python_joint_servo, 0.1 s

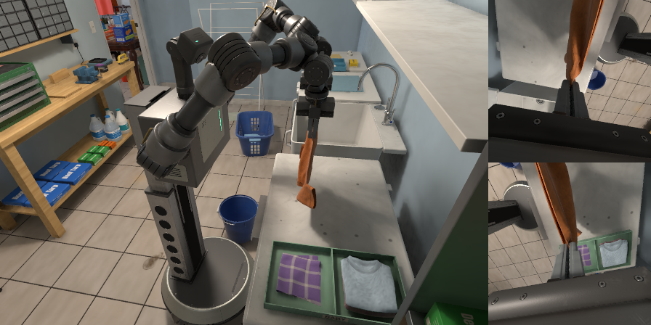R joints 141 -3 -119 82 -68 55 76, 501 -23 1232, 0 0 -100, 100 10 0, 3. L joints 146 19 -122 100 -71 49 80, 481 182 1235, 0 0 -100, -99 -10 0, 4. Torso joints 741. Base. Camera 556 -858 1713, -27 77 -58, 95 30 -4
right.servo_j([2.465, -0.047, -2.071, 1.426, -1.180, 0.958, 1.334])
right.gripper.move(0.003)
left.servo_j([2.542, 0.332, -2.126, 1.751, -1.243, 0.856, 1.402])
left.gripper.move(0.004)
torso.move(0.741)
base.move(0.000, 0.000, 0.000)

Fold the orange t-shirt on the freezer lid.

right.gripper.move(0.000)
left.servo_j([2.542, 0.333, -2.126, 1.752, -1.243, 0.855, 1.403])
left.gripper.move(0.000)
